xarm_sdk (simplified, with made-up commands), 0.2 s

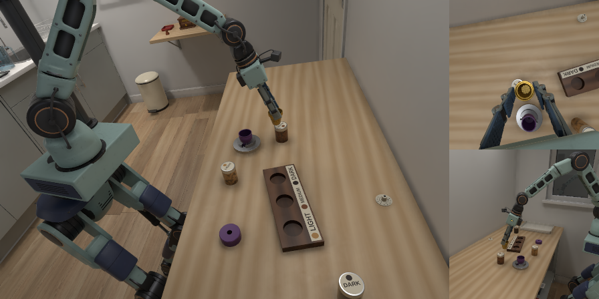R 527 347 151, 31 12 -94, 34 -94 -1, 47. Base. Camera 726 -415 630, -38 69 -61, 92 33 -20
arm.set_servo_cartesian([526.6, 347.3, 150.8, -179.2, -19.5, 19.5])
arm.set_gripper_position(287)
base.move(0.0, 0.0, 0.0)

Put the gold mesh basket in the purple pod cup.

arm.set_servo_cartesian([477.7, 340.9, 150.2, -179.4, -19.0, 19.5])
arm.set_gripper_position(258)
base.move(-0.2, 0.2, 0.0)
